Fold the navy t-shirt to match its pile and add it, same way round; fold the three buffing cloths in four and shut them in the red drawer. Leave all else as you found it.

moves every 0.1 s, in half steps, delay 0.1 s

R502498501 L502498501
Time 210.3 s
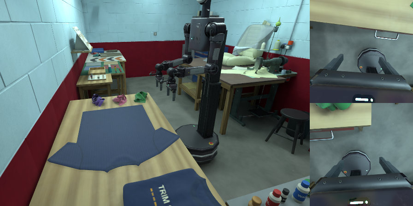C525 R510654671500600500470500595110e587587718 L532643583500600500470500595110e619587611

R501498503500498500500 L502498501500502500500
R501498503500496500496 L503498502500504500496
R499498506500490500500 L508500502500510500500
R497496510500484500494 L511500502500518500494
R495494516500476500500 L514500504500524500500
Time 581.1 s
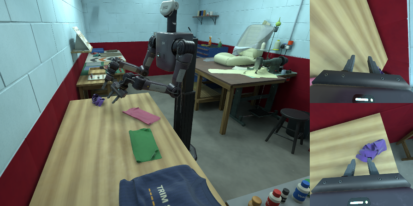C525 R387628603450585483483509598036e472605660 L421623526435576505431439538039e534611546

R503506500e497506500 L503508500
R503506500e497506500 L503508500
R503506500e496506499 L503506500
R503506500e496508499 L503506500
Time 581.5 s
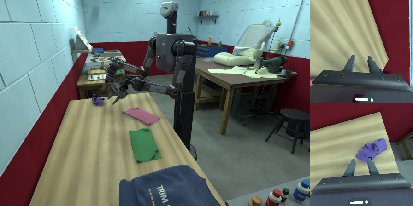C525 R386630603450585483483509598036e472607660 L421625526435576505431439538039e534613546

R503506500e497508500 L503506500
R503504500e497506500 L501506498
R503504500e497506500 L503506500
R503504500e497506500 L503506500
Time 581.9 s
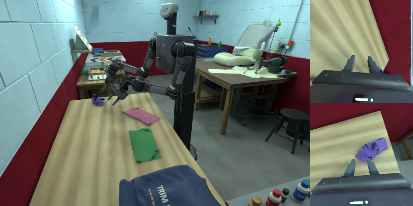C525 R387632603450585484483509598036e472609660 L421627526435576505431439538039e534615546

R503504500e497506500 L503506500
R503504500e497504500 L503504500
R503504500e497504500 L503504500
R503504500e496504499 L503504500
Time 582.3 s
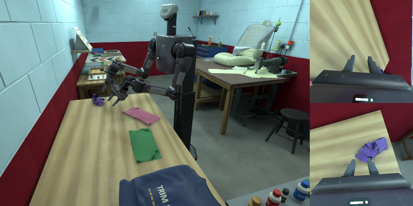C525 R386633603450585484483509598036e472611660 L421628526435576505431439539039e534616546

R503504500e496504499 L503504500
R503502500e497504500 L503504500
R503502500e497502500 L501504498
R503502500e496502502
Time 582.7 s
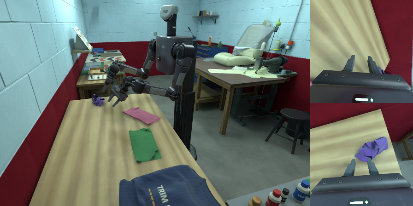C525 R386634603450585484483509598036e472612660 L421629526435576505431439538039e534618546

R503502500e494502501 L503502500
R503500500e496502499 L503502500
R503500500e497502500 L503502500
R503500500e497502500
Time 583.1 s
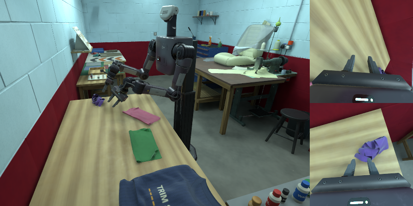C525 R387635603450585484483509598036e472613660 L421630526435576505431439538039e534618546

R503500500e497502500 L503502500
R503500500
hold
hold
hold
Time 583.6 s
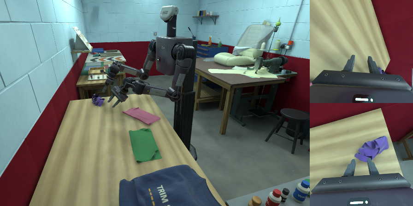C525 R387636603450585483483509598036e472613660 L421631526435576505431439538039e534619546

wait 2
R503498500502498501500
R503500502505496504500
R503500502509492505500
R505500504515486507500
R503500505518482509500
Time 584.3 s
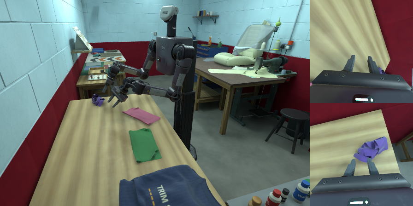C525 R387636603449585485480505598036e472612663 L421631526435576505431439538039e534619546

R503500505521478512500
R503502505523476513500 L503500500
R503502505523476513503
R502504507523476513500
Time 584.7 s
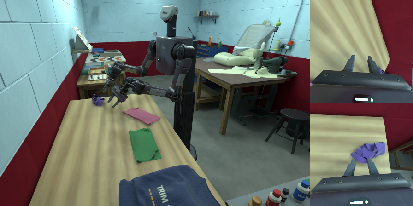C525 R387637604444582490465488593036e468607673 L421631526435576505431439538039e534619546

R502504507524476514500
R503504505524476514500
R502504504523476513500
R502506504523476513500
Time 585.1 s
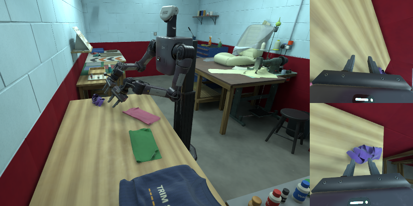C525 R387638606437577494451467581039e463598684 L421631526435576505431439538039e534619545

R502504504523476513500
R502504504524476514500
R500506503524476514503
R500506503524476512500
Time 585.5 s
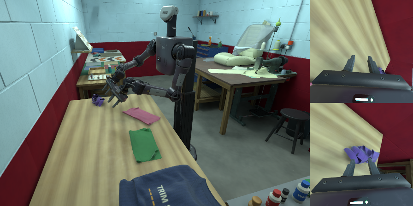C525 R387640607430572495442448563039e458587690 L421631526435576505431439539039e534619545

R500506503524476512500
R502508501523476513500
R502508501524476514500
R500508503524476514500
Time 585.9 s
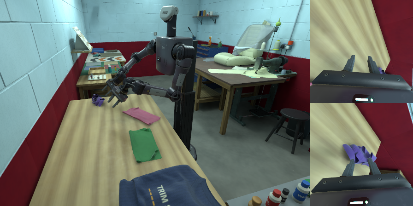C525 R386642607425566495438433541042e453578693 L421631526435576505431439539039e534619545

R500508503523476513500
R500508503523476513500
R502508501524476514503
R502508501524476514500
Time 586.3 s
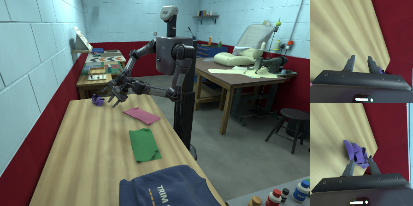C525 R386644608420559492440421516042e449573692 L421631526435576505431439539039e534619545

R500510500523478513500e483490486
R497510500517486511500
R493510499509492507500
R488512498
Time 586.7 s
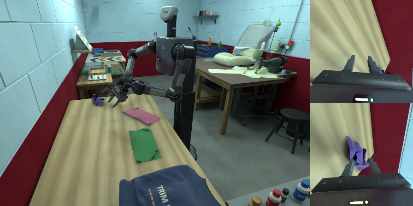C525 R385646609416553488447415494045e446571690 L421631526435576505431439539039e534619546

R485512496500500503500
R484510495498500503500
R485510496
R490506497500500503500
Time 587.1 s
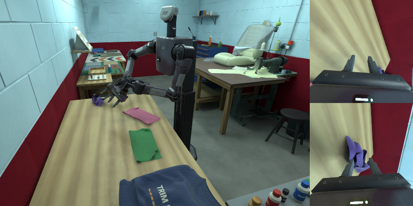C525 R381649608415551488450414493045e445572687 L421631526435576505431439538039e534619546

R497502498
R500498500
hold
hold
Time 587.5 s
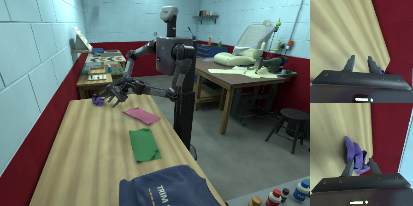C525 R379650608414550488451413493045e445573686 L421631526435576505431439538039e534619546

hold
R500500497
R495504496
R491508495
R485510493
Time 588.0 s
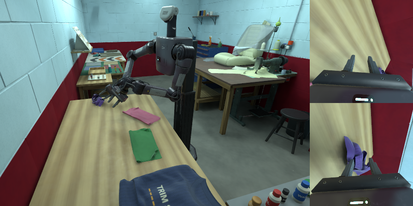C525 R378651607414550488451413493045e444573686 L421631526435576505431439538039e534619546

R478512493
R475514493
R478512495
R484508498
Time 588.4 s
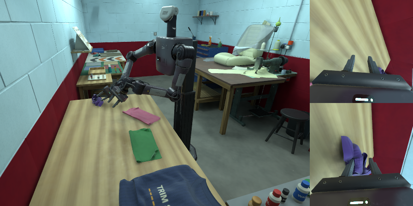C525 R373654606414550488451413493045e444575683 L421631526435576505431439538039e534619546

R492502497
hold
R503498500
hold
hold
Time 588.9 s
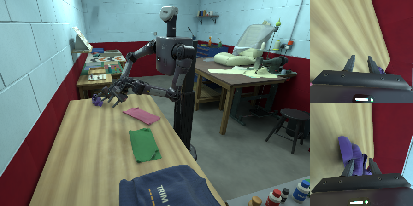C525 R371655606414550488451413493045e443576682 L421631526435576505431439539039e534619546

R503500500500500500472
R501502498500500500460
R501500498500500500460
R501498498500500500461
R503498500
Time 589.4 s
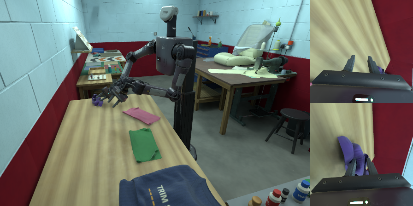C525 R370656606414550488450413493025e443577681 L421631526435576505431439538039e534619546

hold
hold
hold
hold
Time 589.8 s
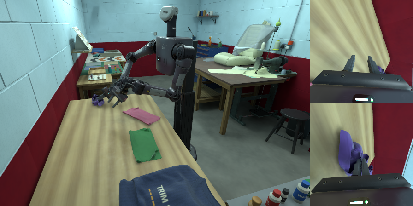C525 R371656606414550488450413493003e443577681 L421631526435576505431439539039e534619546

hold
hold
R503494500 L504494498
R503484500e497484495 L504484498e498484496
R503470500e497470495 L503472500e499470494
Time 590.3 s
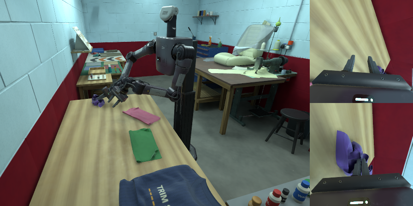C525 R371655606414550488450413493003e443577682 L421630525435576505431439538039e534619546

R501458498e498462496 L503460500e497460498
R504450498e500458500 L503450500e490458503
R503450500e500458500 L503448500e490456503
R503454500e500460500 L503454500e493458499
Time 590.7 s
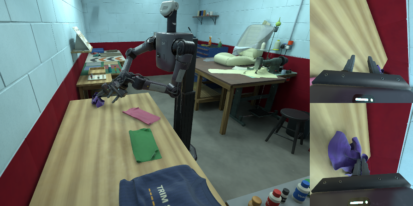C525 R371646606414550488450413493003e443568682 L421620526435576505431439538039e533611547

R503456500e500462497 L503458500e496460499
R503458500e500462497 L503458500e497460498
R503460500e498462496 L504460498e498460496
R503460500e498464496 L504462498e498460493
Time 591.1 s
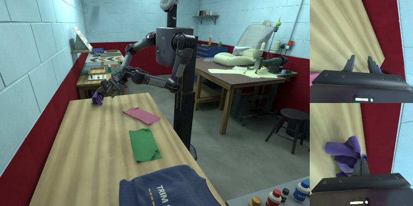C525 R371636606414550488450413493003e443559682 L421611526435576505431439538039e533602547

R501458498e500464497 L503460500e497460495
R503460500e500464497 L503460500e498460496
R503460500e498462496 L503460500e498460496
R503462500e499464494 L503462500e499460494
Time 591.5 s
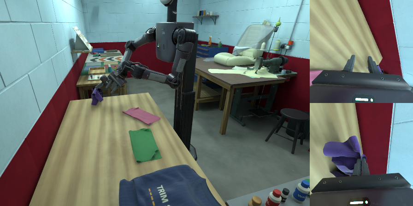C525 R370628606414550488450413493003e443550682 L421603526435576505431439538039e533594547

R503470500e499468492 L503472500e506460487
R504484498e499482492 L504486498e504476488
hold
hold
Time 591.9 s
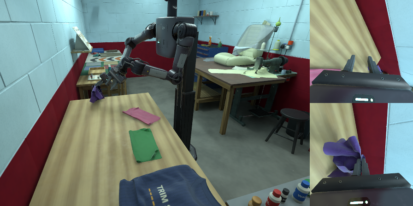C525 R371623606414550488450413493003e443543681 L421598526435576505431439539039e535586546

hold
hold
hold
hold
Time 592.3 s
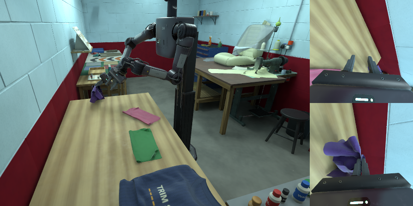C525 R370623606414550488450413493003e443544681 L421598526435576505431439539039e534586546

hold
R503498500
hold
hold
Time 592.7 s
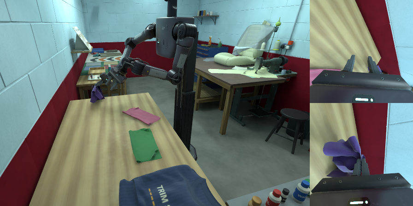C525 R370623606414550488450413493003e443544681 L421598526435576505431439538039e534586546

hold
hold
hold
hold
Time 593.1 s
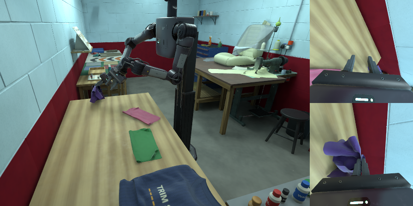C525 R370623606414550488450413493003e443544681 L421598526435576505431439539039e534586546

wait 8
R506488499 L504500498
R508478499500498500500 L507500495502502501500
R511462499500496500500 L512502492502504501500
R516446500500494500500 L515504491504504501500e488498508
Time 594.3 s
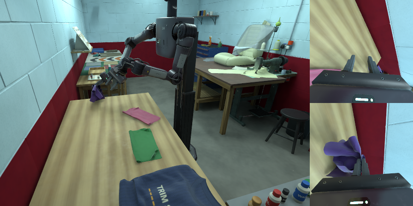C525 R371621606414550487450413493003e443542682 L421598525435576505431438539039e534586547

R521426499500492500500 L518506487504506501500e485496503
R524414496500490500500 L521506481504508501500e481496498
R527408491499490502500 L522508482506508502500e483496489
R529408490499490502500 L523508480506508502500e489498478
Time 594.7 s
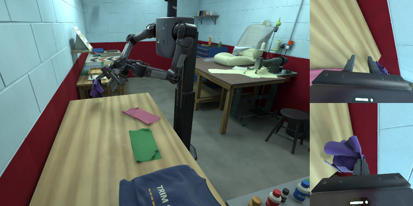C525 R375606606415550482451414490003e446535691 L425600522435575510434437540039e532586548

R529410490500490500500 L523510480506508502500e493498467
R528410487500490500500 L523510480507508501500e501500457
R529410482500490500500 L523508480507508501500e509500451
R530406478500488500500 L523508480506508502500e516500448
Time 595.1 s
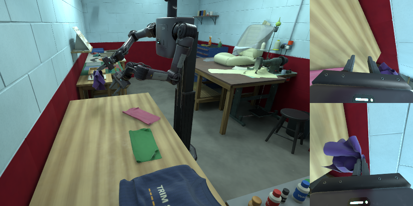C525 R381587603417550475452413487003e450527698 L429602518434573518437434541039e532586542

R532406472500488500500 L525508482506508502500e521500448
R535410469503488500500 L525510482506510502500e525496443
R535416466503490500500 L523510480506510502500e528494443
R536426462501490498500 L523510480506508502500e527492447
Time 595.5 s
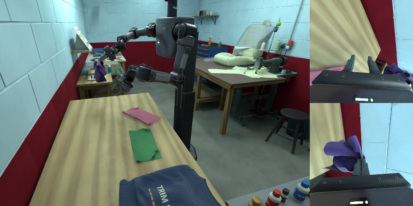C525 R387566598419549468454413482003e451522700 L434604514435571525441431542039e537586531

R539442457501488498500 L523508480506508502500e525490453
R541456456502488501500 L523508480506508502500e522490456
R546466449502486501500 L524508483506508502500e522488459
R549472442500484500500 L524508483506508502500e522486459
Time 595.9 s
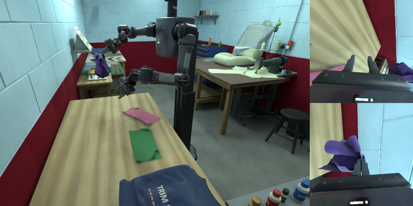C525 R395553589422550461455413478003e444521693 L438606510436569532444428542039e543584521

R554476433500484500500 L525508482506508502500e521484458
R557480425500484500500 L525508482506508502500e521482458
R559482419500484500500e456484414 L522508482506508502500e520480459
R559486419501484498500e462458413 L521508483506508502500e517480462
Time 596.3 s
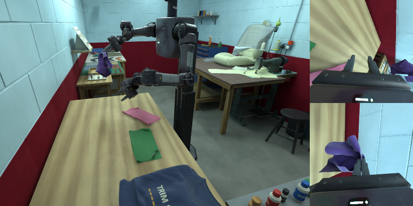C525 R406548574428549452458413473003e435522679 L443608506437567540448426542039e549581512

R553490430501486498500e471448424 L520506485504506501500e512484469
R546492442500490500500e481450437 L516504490504504501500e507486478
R533496462500492500500e491464457 L511502496503504500500e504488483
R519498479e496478476 L508500499e502490484
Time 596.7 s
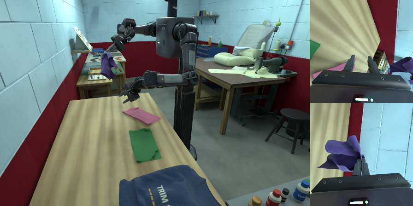C525 R417546558433550445461413469003e429511662 L447610502438564545451424541039e553577506

R509498495500498500500 Le500494490
R504498501
L500498503
hold
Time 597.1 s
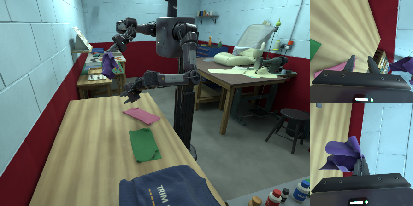C525 R419545555434550444462413468003e428508658 L448611502439564546451424542039e554576504

hold
hold
R502498504 L502498504
R502498507 L501498506
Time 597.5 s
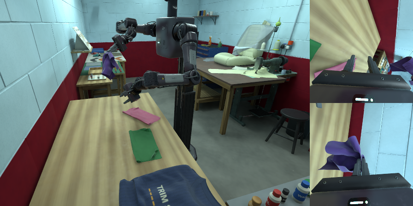C525 R419546555434550444462413468003e428508658 L448611502439564546451424542039e554576504

hold
hold
hold
hold
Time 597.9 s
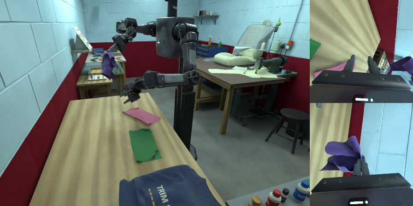C525 R419546555434550444462413468003e428508659 L447611502439564546451424542039e554576504

hold
hold
hold
hold
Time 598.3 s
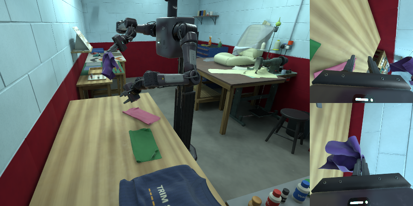C525 R419546555434550444462413468003e428508659 L447611502439564546451424542039e554576504

hold
hold
hold
hold
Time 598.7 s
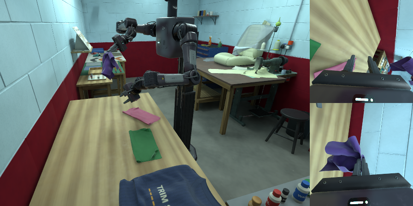C525 R419546555434550444462413468003e428508659 L447611502439564546451424542039e554576504

hold
hold
hold
hold
